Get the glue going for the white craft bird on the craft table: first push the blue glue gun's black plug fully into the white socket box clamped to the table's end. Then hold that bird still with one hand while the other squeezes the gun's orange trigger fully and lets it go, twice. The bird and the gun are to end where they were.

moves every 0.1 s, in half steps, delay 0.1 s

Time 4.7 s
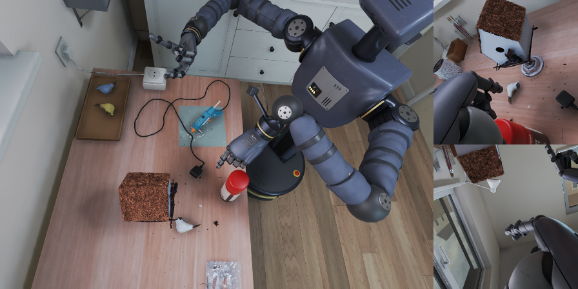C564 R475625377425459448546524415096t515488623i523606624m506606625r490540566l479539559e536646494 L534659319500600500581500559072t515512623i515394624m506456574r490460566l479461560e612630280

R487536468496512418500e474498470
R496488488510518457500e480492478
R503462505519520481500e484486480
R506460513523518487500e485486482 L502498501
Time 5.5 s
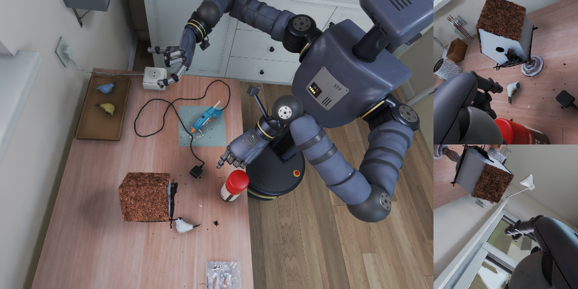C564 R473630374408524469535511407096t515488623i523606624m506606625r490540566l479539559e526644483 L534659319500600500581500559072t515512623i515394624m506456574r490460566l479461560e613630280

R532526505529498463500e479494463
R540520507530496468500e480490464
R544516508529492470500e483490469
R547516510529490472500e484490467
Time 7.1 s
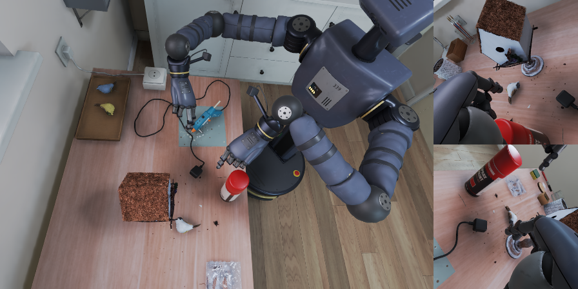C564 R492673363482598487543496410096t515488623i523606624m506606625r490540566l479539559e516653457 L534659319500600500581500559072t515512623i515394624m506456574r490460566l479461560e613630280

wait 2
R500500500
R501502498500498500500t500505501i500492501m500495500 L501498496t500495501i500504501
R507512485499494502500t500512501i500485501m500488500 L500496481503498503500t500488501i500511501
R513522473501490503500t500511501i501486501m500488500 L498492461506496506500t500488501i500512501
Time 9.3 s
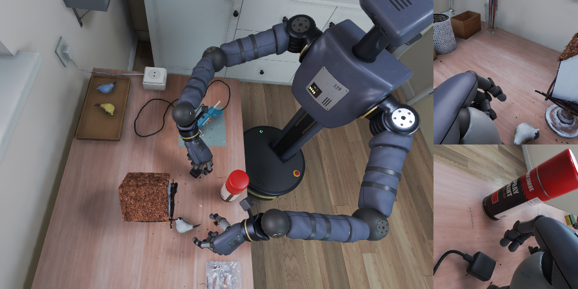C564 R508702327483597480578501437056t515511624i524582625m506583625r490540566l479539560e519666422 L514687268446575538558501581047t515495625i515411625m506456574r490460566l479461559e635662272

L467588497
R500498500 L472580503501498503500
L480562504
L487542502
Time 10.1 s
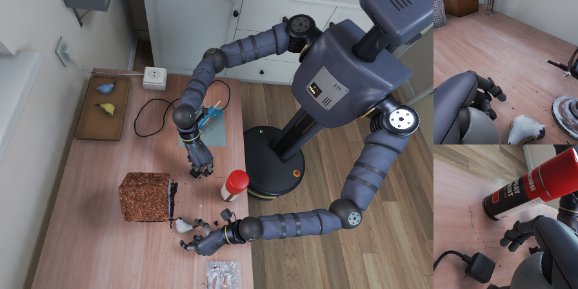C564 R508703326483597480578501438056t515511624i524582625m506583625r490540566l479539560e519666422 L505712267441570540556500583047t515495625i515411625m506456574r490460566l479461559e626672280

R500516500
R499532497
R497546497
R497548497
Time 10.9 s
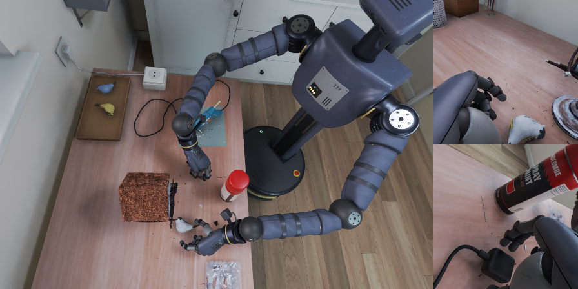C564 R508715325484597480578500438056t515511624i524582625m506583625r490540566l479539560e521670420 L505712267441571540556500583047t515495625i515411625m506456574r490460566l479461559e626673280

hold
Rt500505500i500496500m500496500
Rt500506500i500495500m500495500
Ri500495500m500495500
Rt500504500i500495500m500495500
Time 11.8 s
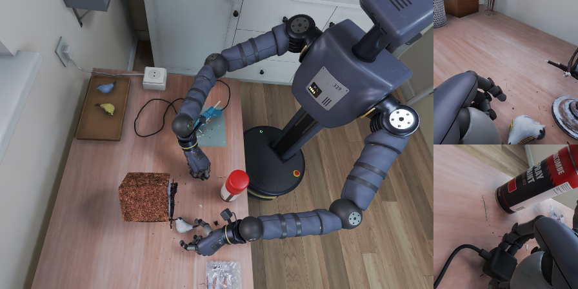C564 R508716325484597480578500438039t515519624i524573625m506573625r490540566l479539560e521671420 L505711267441571540556500583047t515495625i515411625m506456574r490460566l479461559e626673280

Rt500499500i500495500m500495500
Rt500507499i500496499m500497499
Rt502525493i499489497m500490496r500500498l500500498
Rt504541485i498483494m499484493r500500497l501500497
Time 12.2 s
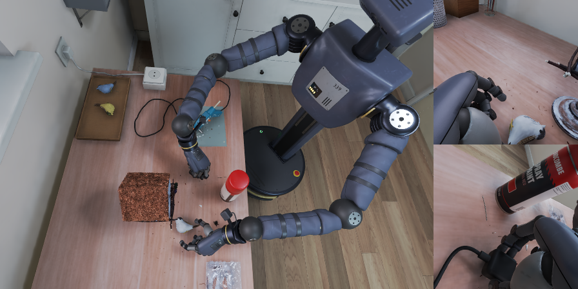C564 R508716325484597480578500438034t515520624i524569625m506569625r490540566l479539560e521671420 L505711267441571540556500583047t515495625i515411625m506456574r490460566l479461559e626673280

Rt505544482i497479493m499481492
Rt505543481i497477492m499479491r500500497l501501497
Rr500500497
Rl500500498
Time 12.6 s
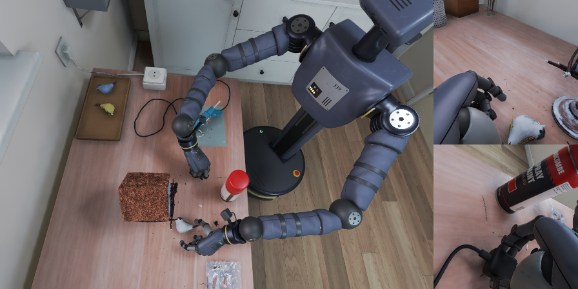C564 R508716325484597480578500438031t516523624i524569625m506569625r490540562l479540556e521671420 L505711267441571540556500583047t515495625i515411625m506456574r490460566l479461559e626673280

Rr500500497l500500498
hold
Rr500501497l500501498
R499496502
R497484503
R489466507500502500500r500501498l500501498
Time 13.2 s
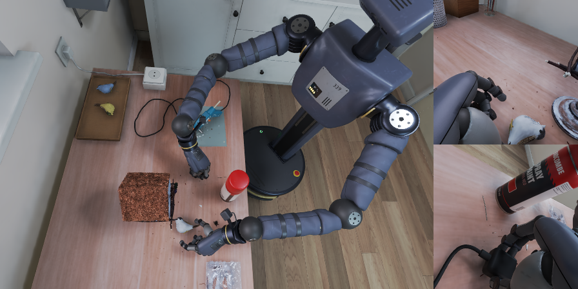C564 R508716325484597480578500438031t516523624i524569625m506569625r490541558l478541553e521671420 L505711267441571540556500583047t515495625i515411625m506456574r490460566l479461559e626673280

R478444514501506498500
R467430523501510496500
R451432534501514496500r499501499
R434444545501516496500
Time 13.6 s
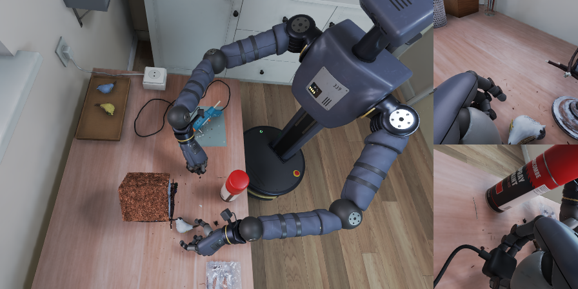C564 R503705328485597481576499435031t516523624i524569625m506569625r490542556l478541551e519666422 L505711267441571540556500583047t515495625i515411625m506456574r490460566l479461559e626673280

R423464552504518495500
R420478557504520495500e489476526
R419488559504522495500e491478527
R420490562502522494500e492482523
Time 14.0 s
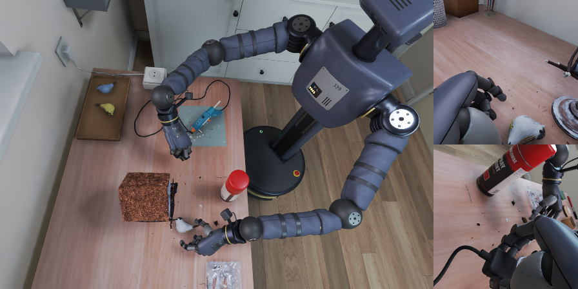C564 R488696339486598485566498425031t516523624i524569625m506569625r490542556l478542551e516660428 L505712267441571540556500583047t515495625i515411625m506456574r490460566l479461559e626673280

R425494567502520494500e494486523
R429494573504520495500e495482528
R435494580504522495500
R442496584504522495500
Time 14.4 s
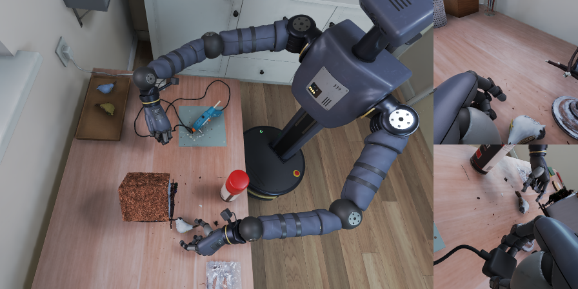C564 R471694354488599489553497415031t516523624i524569625m506569625r490542556l478542551e515657433 L505712267441571540556500583047t515495625i515411625m506456574r490460566l479461559e626673280

R449498588504520495500
R455500590504520495500
R460500594504520495500
R466500596504520495500
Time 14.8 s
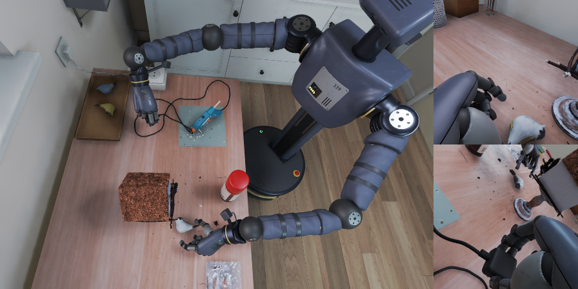C564 R460694373491599493539497408031t516523624i524569625m506569625r490542556l478542551e515655442 L505711267441571540556500583047t515495625i515411625m506456574r490460566l479461559e626673280

R473500599504520495500
R481500599502518494500
R490500600502518494500e516492571
R496502600504518495500
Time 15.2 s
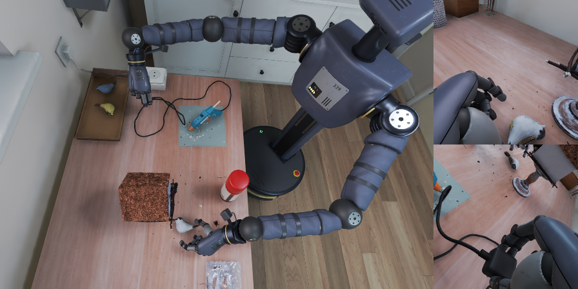C564 R454694394494600496525498403031t516523624i524569625m506569625r490542556l478542551e516655454 L505711267441571540556500583047t515495625i515411625m506456574r490460566l479461559e626673280

R504502601504518495500
R511502599502518494500
R516502596501516496500
R517502586501516496500
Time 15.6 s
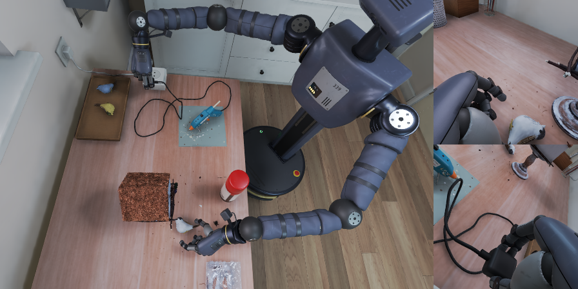C564 R454695416498600499511499401031t516523624i524569625m506569625r490542556l478542551e521654470 L505712267441571540556500583047t515495625i515411625m506456574r490460566l479461559e626673280

R514500566503512497500
R508500545501508496500
R503500522
hold
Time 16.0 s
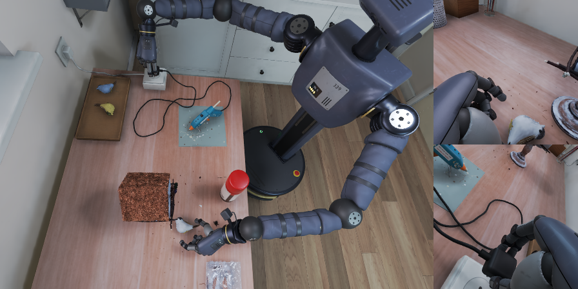C564 R457695431500600500501500400031t516523624i524569625m506569625r490542556l478542551e527652481 L505711267441571540556500583047t515495625i515411625m506456574r490460566l479461559e626673280

hold
hold
hold
hold
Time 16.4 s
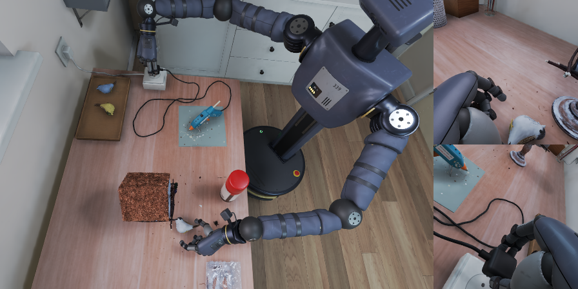C564 R457695432500600500501500400031t516523624i524569625m506569625r490542556l478542551e527652482 L505711267441571540556500583047t515495625i515411625m506456574r490460566l479461559e626673280

R496508513
R491514527501500503500
R488522530
R489524528499500502500
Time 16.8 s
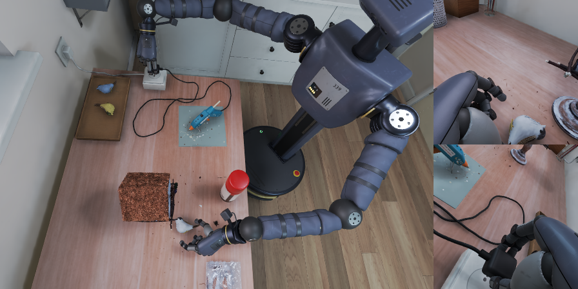C564 R456697435500600500501500400031t516523624i524569625m506569625r490542556l478542551e527652482 L505712267441571540556500583047t515495625i515411625m506456574r490460566l479461559e626673280

R492524516499500502500
R497518508
R499514502
R500514500
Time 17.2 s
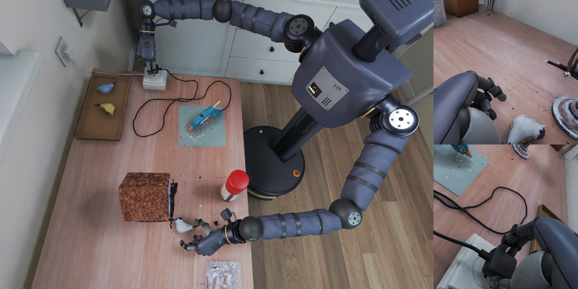C564 R454702439499600500501500400031t516523624i524569625m506569625r490542556l478542551e527654481 L505712267441571540556500583047t515495625i515411625m506456574r490460566l479461559e626673280

R501514498
R500512500
R500508500
hold
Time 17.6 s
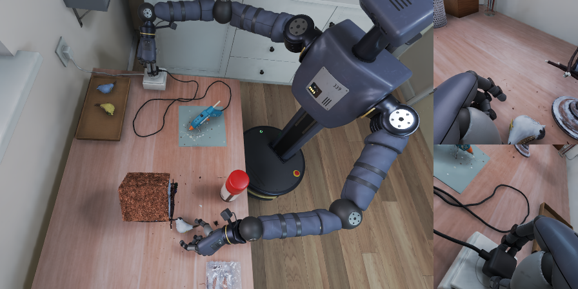C564 R454704439499600500501500400031t516523624i524569625m506569625r490542556l478542551e527654481 L505711267441571540556500583047t515495625i515411625m506456574r490460566l479461559e626673280

hold
R500512500
R500520500
R500524500
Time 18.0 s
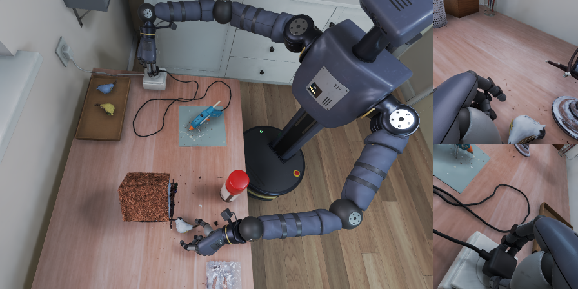C564 R454705439498600500501500400031t516523624i524569625m506569625r490542556l478542551e527655481 L505711267441571540556500583047t515495625i515411625m506456574r490460566l479461559e626673280

R500526500
R500532500
R500538500
R499540502
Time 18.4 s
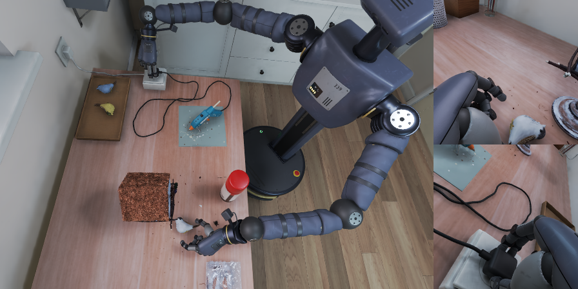C564 R455707439498600499501499400031t515523624i524569625m506569625r490542556l478542551e527656481 L505711267441570540556500583047t515495625i515411625m506456574r490460566l479461559e626673280

R499542502
R499542502
R499542502
hold
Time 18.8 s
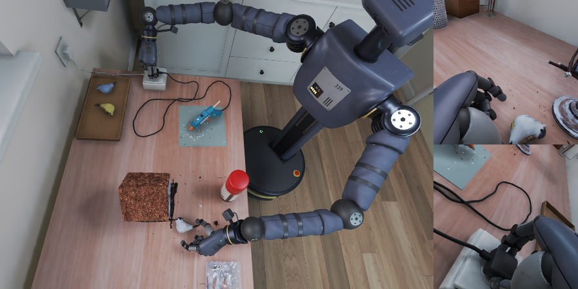C564 R455708439497600499500499400031t515522624i524568625m506568624r490542556l478542551e527656480 L506711267441570540556500583047t515495625i515411625m506456574r490460566l479461559e626673280

hold
R499530502
R499520502
R499512502
R499502502e497492501
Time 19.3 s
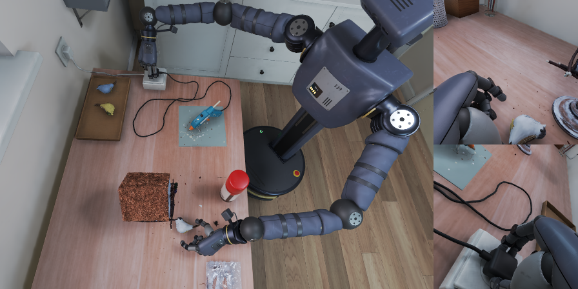C564 R454708439498600499501499400031t515522624i524568625m506568624r490542556l478542551e527656480 L505711267441570540556500583047t515495625i515411625m506456574r490460566l479461559e626673280

R499498502
R499494502
hold
hold
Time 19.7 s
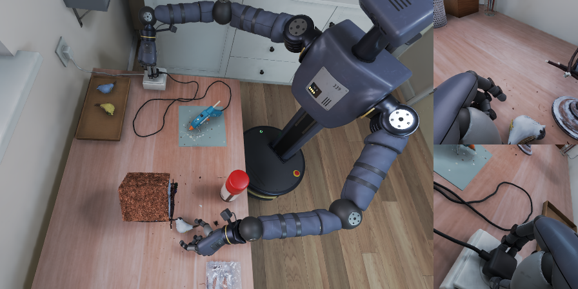C564 R454708439499600500501500400031t515522624i524568625m506569624r490542556l478542551e527655481 L505712267441571540556500583047t515495625i515411625m506456574r490460566l479461559e626673280

hold
R500498500t502523494i498488497m500489497
R500500500500500500500t500499500i500499500m500499500
Rt500499500i500501500m500501500
R500498500t500498500i500503500m500503500
R500486500t500498500i500504500m500504500
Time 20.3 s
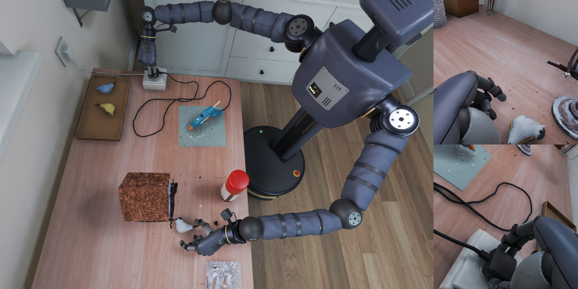C564 R454708439499600499501499400036t516519624i524570625m506570625r490542556l478542551e527655481 L505711267441571540556500583047t515495625i515411625m506456574r490460566l479461559e626673280

R500470500t500493500i500508500m500508500r500499502l500499501
R500450500t500487500i500514500m500515500r500498506l501497503
R503440499t500490500m500511500r500499505l501498505
R503446499m500507500
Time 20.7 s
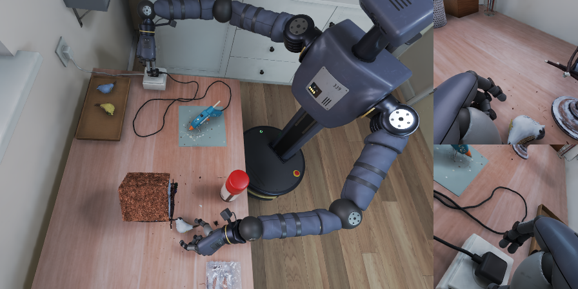C564 R454700439499600500501500400057t515510624i524582625m507582625r490541560l478539553e527653481 L505711267441571540556500583047t515495625i515411625m506456574r490460566l479461559e626673280

R500460500r500500502l500500502
R500478500r500500502l500500502
R500494500
Rr500500502l501500502
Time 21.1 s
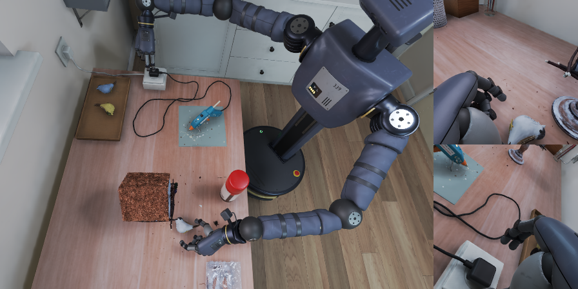C564 R454693439499600500501500400064t515507624i524586625m507586625r490541563l478539557e527651481 L505711267441571540556500583047t515495625i515411625m506456574r490460566l479461559e626673280

Rr500500502l501500502
hold
Rt500498501i499503501m499495499l500500501
Rt499493501i496510501m498479490
Rt500486500i494515499m499465472r500500501
Rt500484499i494515498m500465460
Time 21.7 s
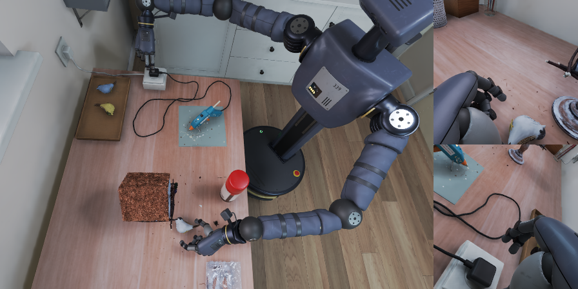C564 R454693439499600500501500400065t515502625i522593626m505571619r490541565l478539559e527651481 L505711267441571540556500583047t515495625i515411625m506456574r490460566l479461559e626673280

Rt501488498i495510498m503480462r500499501
Rt500494499m502493478
Rm500499491
Rm500500497
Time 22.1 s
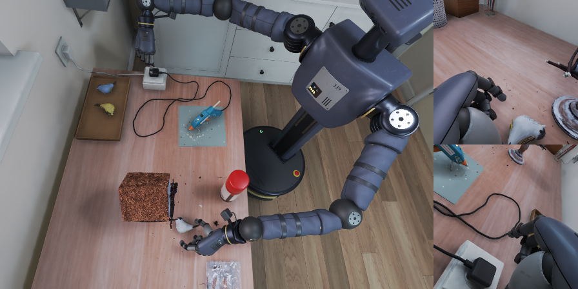C564 R454693439499600500501500400071t515488623i516604624m506544577r490540566l478539559e527651481 L505711267441571540556500583047t515495625i515411625m506456574r490460566l479461559e626673280

Rt500504501i499496501
R508502496499504496500t500511501i500488501
R514504490501508490500t500515501i500488501
R525508483501514484500i500491499
R533512477499520478500t500511501i500493501m500500499r500500499
